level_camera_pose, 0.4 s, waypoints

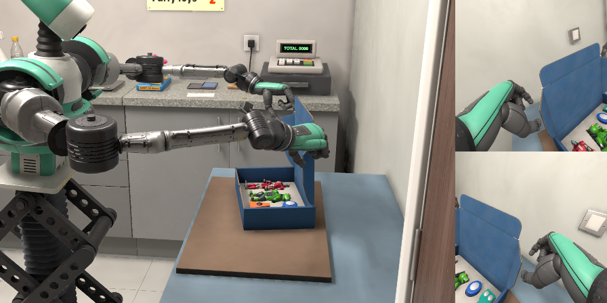R 197 431 1230, 28 82 50, 85 -45 27, 21, tips 15 21 125, 15 72 125, 6 43 74, -10 40 66, -21 39 60. L 175 432 1593, 33 82 -47, -87 46 19, 22, tips 15 -21 124, 15 -73 126, 6 -43 74, -10 -40 66, -21 -39 60. Camera 654, 0 32 95, 100 0 0
R549608558528582550585455527021t500500500i500500500m500500500r500500500l500500500 L544608648533582453413546519022t500500500i500500500m500500500r500500500l500500500

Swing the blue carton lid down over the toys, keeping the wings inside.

R552608562522582553574451545021i500501500l500501499 L548608645529581449422550536022t500501500
